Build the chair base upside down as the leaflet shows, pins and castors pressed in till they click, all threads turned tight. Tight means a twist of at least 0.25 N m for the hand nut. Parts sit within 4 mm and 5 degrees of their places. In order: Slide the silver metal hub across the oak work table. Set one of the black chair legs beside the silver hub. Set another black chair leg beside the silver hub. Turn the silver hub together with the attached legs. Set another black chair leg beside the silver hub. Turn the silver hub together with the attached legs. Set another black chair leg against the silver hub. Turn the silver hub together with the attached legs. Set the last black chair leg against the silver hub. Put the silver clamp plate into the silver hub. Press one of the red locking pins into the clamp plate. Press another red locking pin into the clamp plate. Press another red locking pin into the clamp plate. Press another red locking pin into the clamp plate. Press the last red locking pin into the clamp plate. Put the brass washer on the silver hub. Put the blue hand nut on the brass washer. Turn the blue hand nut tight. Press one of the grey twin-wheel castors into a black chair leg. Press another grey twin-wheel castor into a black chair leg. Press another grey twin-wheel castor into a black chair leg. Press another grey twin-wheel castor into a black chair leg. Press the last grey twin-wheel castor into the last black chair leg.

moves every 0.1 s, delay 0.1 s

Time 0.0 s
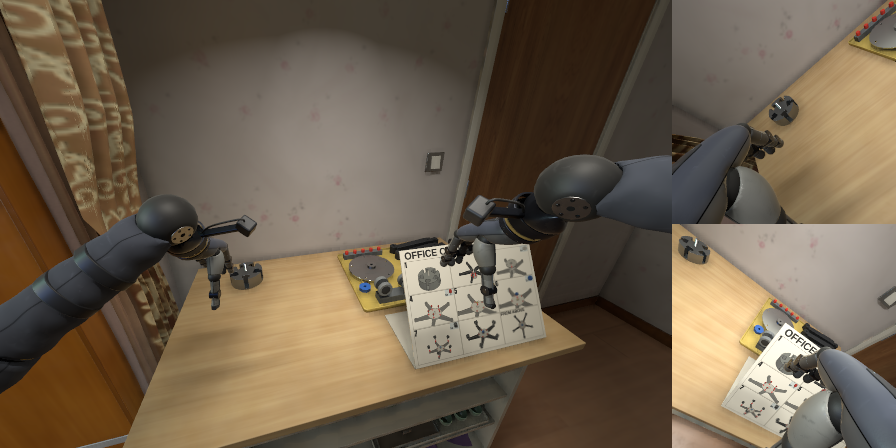C524 R558567344500600500483500598096t515488623i521606624m504606625r487607622l472604602e619513262 L439583361500600500517500402096t515512623i521394624m504394625r487393622l472396602e391571287 E490524

hold
E498510
E492536
E485568
E479593
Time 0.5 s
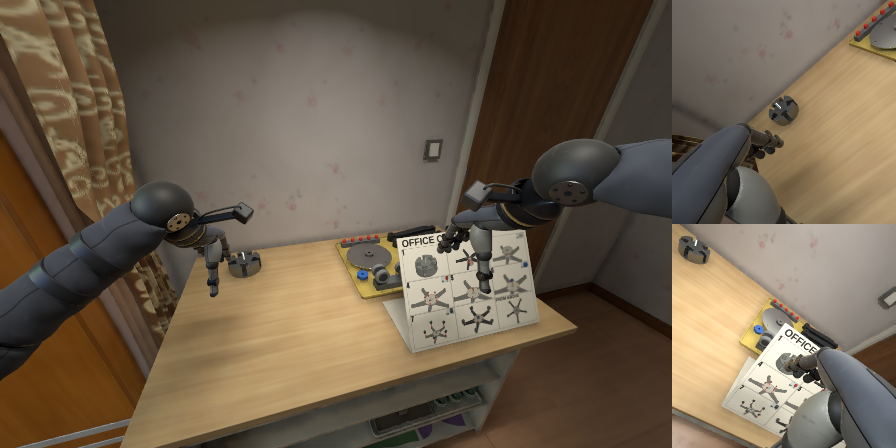C528 R556565345500600500481500598096t515488623i521606624m504606625r487607622l472604602e618512265 L437581360500600500519500402096t515512623i521394624m504394625r487393622l472396602e390569286 E489529

E477600
E480585
E487554
hold
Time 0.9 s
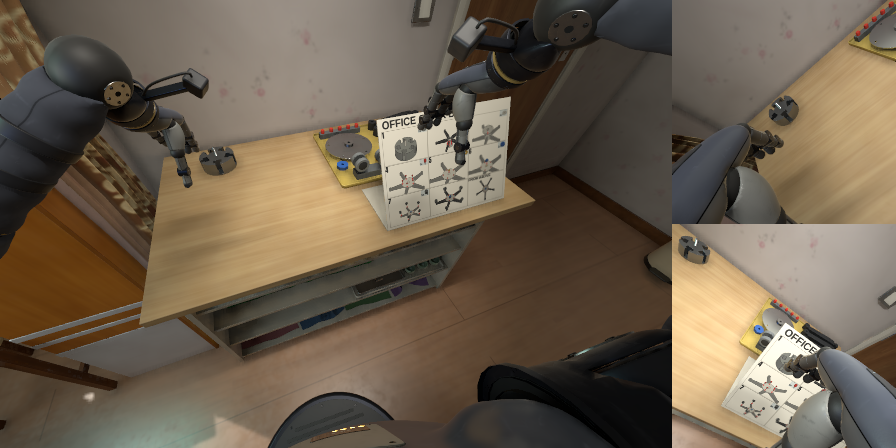C551 R545558354500600500472500596096t515488623i521606624m504606625r487607622l472604602e615504279 L425574358500600500528500404096t515512623i521394624m504394625r487393622l472396602e385562280 E484551

hold
hold
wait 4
Lr500502501
Li501500500m501500500r500525500l501510505
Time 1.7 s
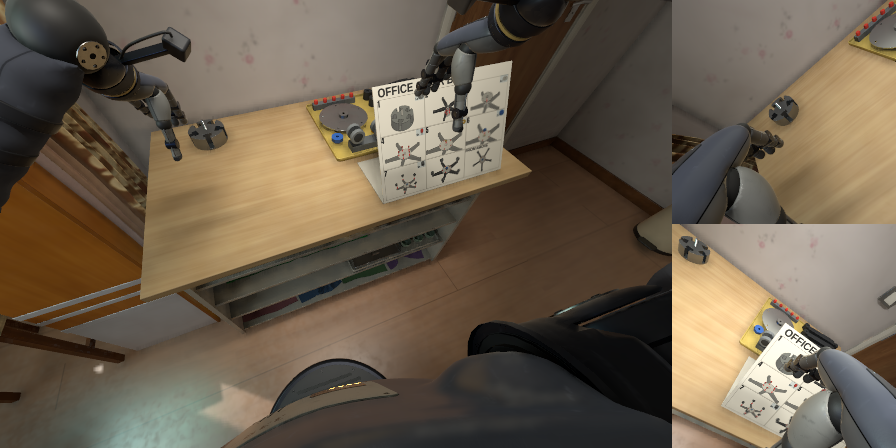C554 R543557356500600500471500596096t515488623i521606624m504606625r487607622l472604602e614503282 L423573358500600500529500404096t515512623i521394624m504394625r487393622l472396602e384561279 E483554

Li502500500m502500500r501555484l504540505
Li502500500r502560458l507562484
Lr502539446l506552457
Ll503525456
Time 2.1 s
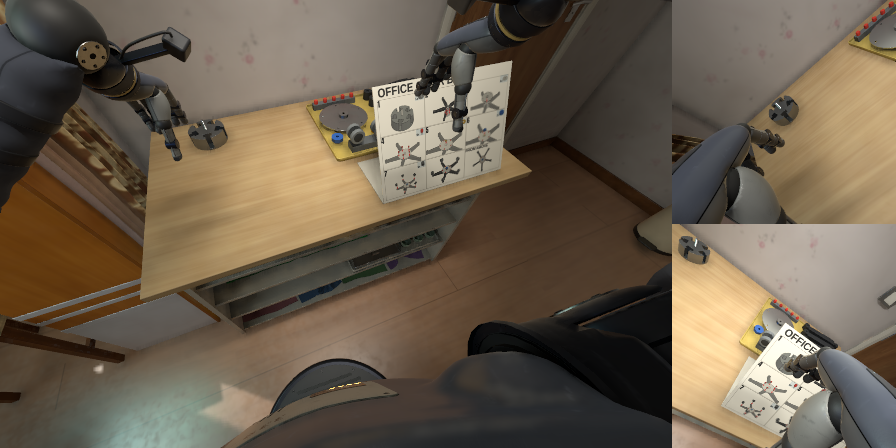C554 R543557356500600500471500596096t515488623i521606624m504606625r487607622l472604602e614503282 L423573358500600500529500404096t515512623i523395624m506394625r489455594l477450599e384561279 E483554

Ll500503473
Lr500499496l500500493
R500499500 L500499500r500500499l501500498
R500495500e500495500 L500495500l501500498e500495500
